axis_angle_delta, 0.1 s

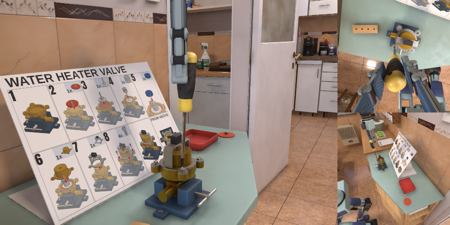R 444 267 1115, 0 0 -100, 36 -93 0, 33. Base. Camera 239 718 1157, 44 -87 -23, -90 -44 -3

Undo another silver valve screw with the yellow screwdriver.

position: 0.1 -0.1 0.0; rotation: 0.00 0.00 -1.00 29.5; gripper: 2.3
base: 0.0 0.0 0.0
